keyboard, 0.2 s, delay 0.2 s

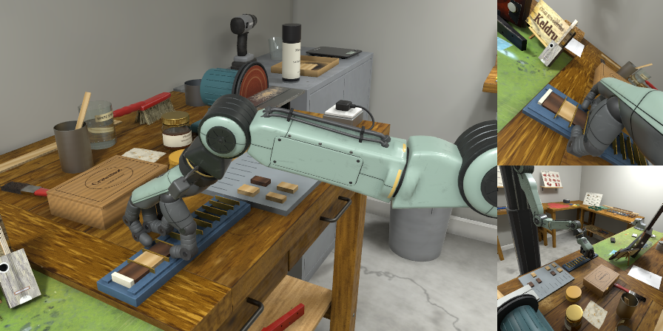R -150 442 648, -2 100 -4, -84 0 54, 25, tips 22 25 129, 22 87 131, 8 52 86, -13 48 76. Base. Camera 463, -1 41 91, 100 2 0

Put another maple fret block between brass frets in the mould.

> r3 x1 thumb 0 1 -1
